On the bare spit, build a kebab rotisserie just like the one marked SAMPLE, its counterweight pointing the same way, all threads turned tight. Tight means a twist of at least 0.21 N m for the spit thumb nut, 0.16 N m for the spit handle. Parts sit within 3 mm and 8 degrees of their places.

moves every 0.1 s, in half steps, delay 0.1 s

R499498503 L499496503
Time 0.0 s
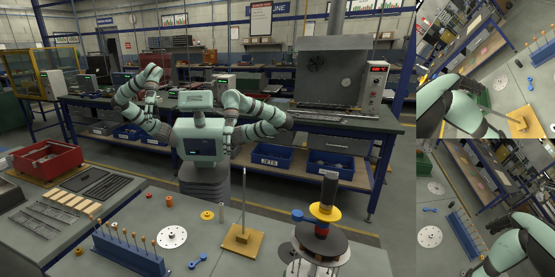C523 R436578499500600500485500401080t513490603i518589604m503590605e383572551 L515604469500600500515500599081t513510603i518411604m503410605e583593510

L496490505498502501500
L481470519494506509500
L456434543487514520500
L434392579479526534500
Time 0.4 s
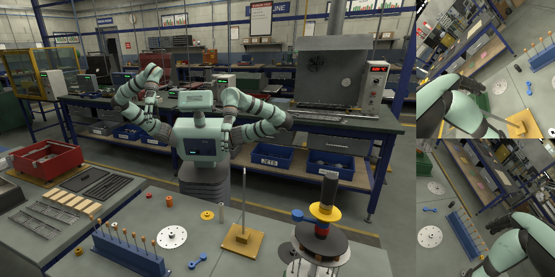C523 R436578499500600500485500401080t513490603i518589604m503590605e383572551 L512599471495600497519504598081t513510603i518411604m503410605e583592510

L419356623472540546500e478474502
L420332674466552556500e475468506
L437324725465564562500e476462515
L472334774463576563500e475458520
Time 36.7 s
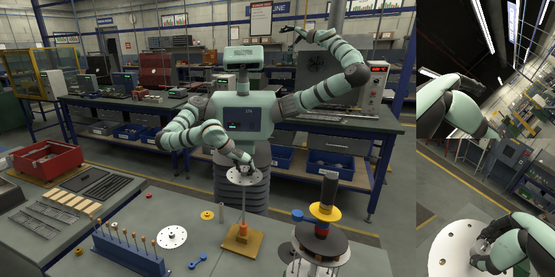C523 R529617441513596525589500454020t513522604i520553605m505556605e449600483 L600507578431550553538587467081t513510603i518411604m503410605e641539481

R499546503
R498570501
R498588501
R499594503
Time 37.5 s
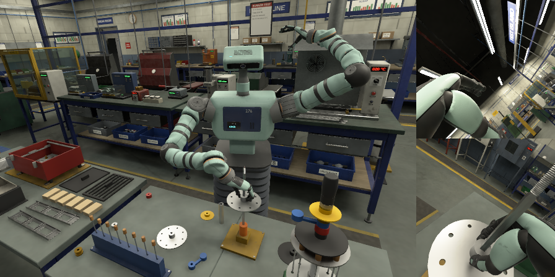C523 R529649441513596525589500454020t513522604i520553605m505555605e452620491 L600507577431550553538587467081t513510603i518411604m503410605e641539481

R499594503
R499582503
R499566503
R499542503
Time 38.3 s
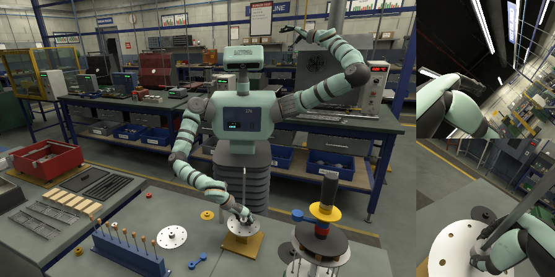C523 R529676441513596525589500454020t512522604i520553605m505556605e458633497 L600507578431550553538587467081t513510603i518411604m503410605e641539481

hold
Rt502516495i498493498m500493498
R499496503t501506499i499498500m500498500
Rt500499500i500501500m500501500
Rt500499500
Rt500499500i500502500m500502500
Rt500498500i500502500m500502500
Rt500495500i500506500m500506500
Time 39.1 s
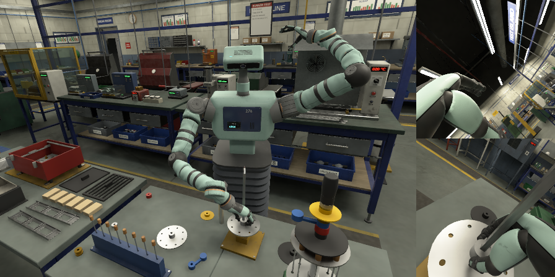C523 R529676441513596525589500454024t512519604i520555605m505557605e458633497 L600507577431550553538587467081t513510603i518411604m503410605e641539481

Rt500493500i500508500m500507500
Rt500495500i500507500
Rt500498500
R498494501
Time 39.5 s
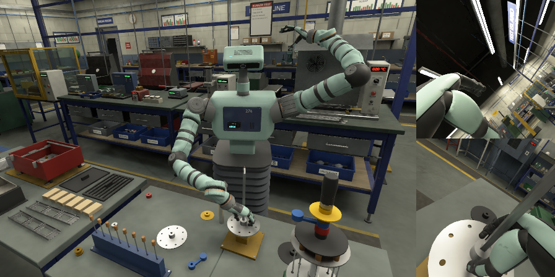C523 R529676441513596525589500454038t512513604i520564605m505565605e458633497 L600507577431550553538587467081t513510603i518411604m503410605e641539481

R495480496
R490464487
R477458467
R462460453500498500500t500502500i500499500m500498500
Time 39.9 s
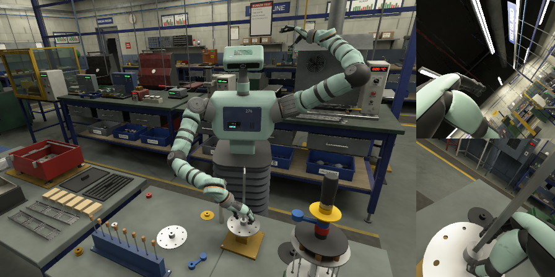C523 R527671438513596525589500454039t512513604i520564605m505565605e457631496 L600507578431550553538587467081t513510603i518411604m503410605e641539481

R439476470t501506499i500498500m500497499
R418494497t500502500i500499500m500498500
R408502515
R411506524
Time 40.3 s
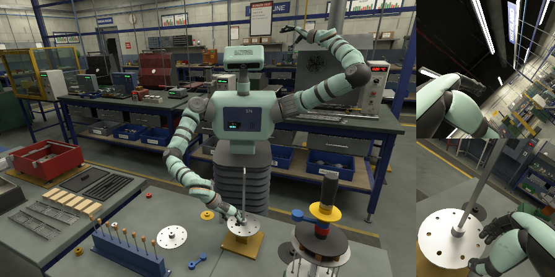C523 R513668433513596525589500455034t513516604i520563605m505563605e453626494 L601507577431550553538587467081t513510603i518411604m503410605e641539481

R428506535500498500500
R450506548
R474508561
R493508572
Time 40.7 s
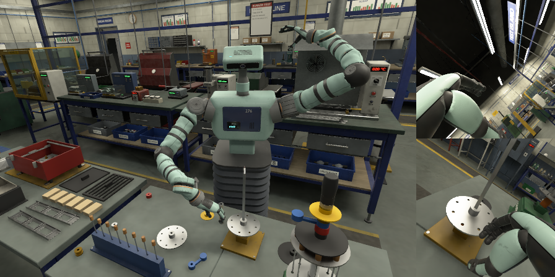C523 R499670442513596524589500455035t512516604i520563605m505563605e441628503 L600507578431550553538587467081t513510603i518411604m503410605e641539481

R512506584503498501500
R524506589
R524504577
R520504558e492518533
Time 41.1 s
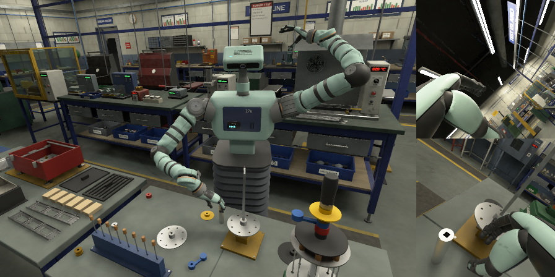C523 R502672459512596525590500456035t512516604i520563605m505563605e434631515 L600507578431550553538587467081t513510603i518411604m503410605e641539481

R513502532
R505498511
R501498502500498500500
hold
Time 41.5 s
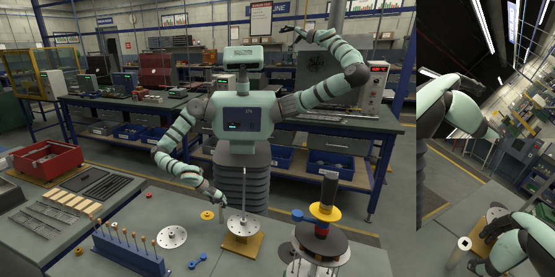C523 R504672465512596525590500456035t512516604i520563605m505563605e432633520 L600507577431550553538587467081t513510603i518411604m503410605e641539481

hold
R506514513
R512534523
R516540526499502498500
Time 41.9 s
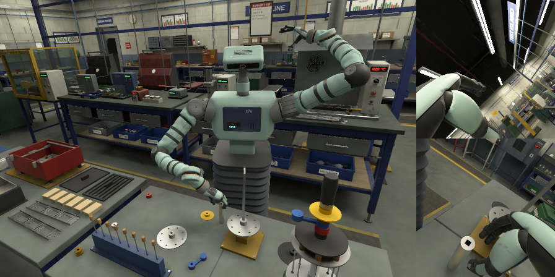C523 R505675467512596525590500457035t512516604i520563605m505563605e433634520 L600507577431550553538587467081t513510603i518411604m503410605e641539481

R514538522t500502500i500498500m500497500
R507532515t500505500i500496500m500495500
R503526508i500496500m500495500
R500516504t500504500i500496500m500495500
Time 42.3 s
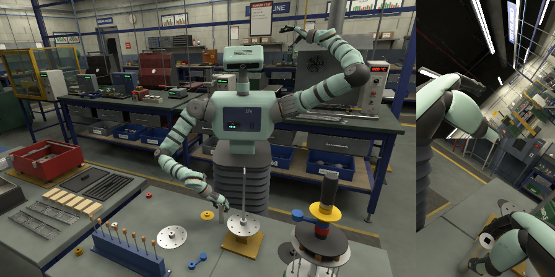C523 R507683470513596525590500456029t513518604i520561605m505559605e435639525 L600507578431550553538587467081t513510603i518411604m503410605e641539481

Rt500504500i500496500m500495500
Rt500504500i500496500m500495500
Rt500504500i500496500m500495500
Rt500499500i500496501m500500499
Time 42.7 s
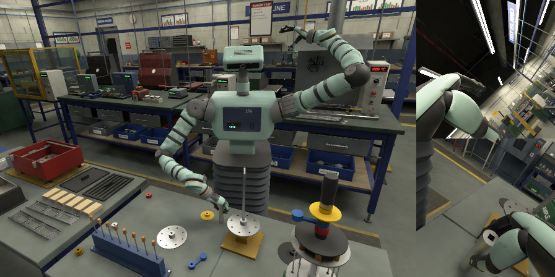C523 R507685470513596525590500456020t513522605i520556605m505555606e436640525 L600507577431550553538587467081t513510603i518411604m503410605e641539481

Rt500499500i500496500m500500499
Ri500495500
Rt500502500i500497500
Rt501510498i499496499m500497499
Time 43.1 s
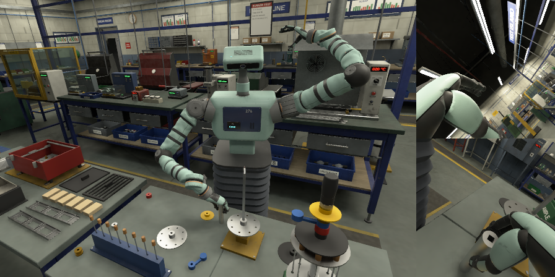C523 R507685470513596525590500456020t512520605i520552606m505554605e436640525 L600507577431550553538587467081t513510603i518411604m503410605e641539481

Rt501515496i499495498m500495498
Rt501511497m500496499
Rt501511497i499494498m500495498
R501492502t502514496i499492497m500493497
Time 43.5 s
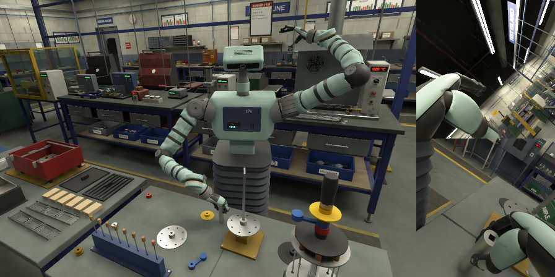C523 R507685470512596525590500456017t512523604i520552606m505554605e436640525 L600507577431550553538587467081t513510603i518411604m503410605e641539481

R501472502
R499446503
R499418503
R501398502t502516495i498492497e476458473
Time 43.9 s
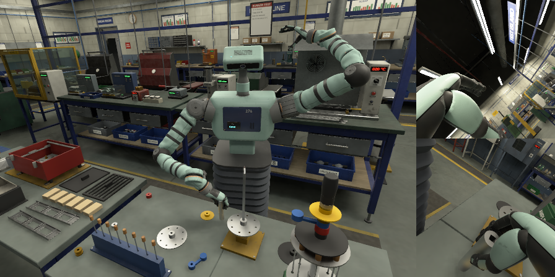C523 R507677471512596525590500456016t512523604i521551605m506553605e434637524 L600507577431550553538587467081t513510603i518411604m503410605e641539481

R501392502t502518494i498491497m499492497e476452468
R498390501t503520494i498490497m499491497e476446465
R500392500
R502392499
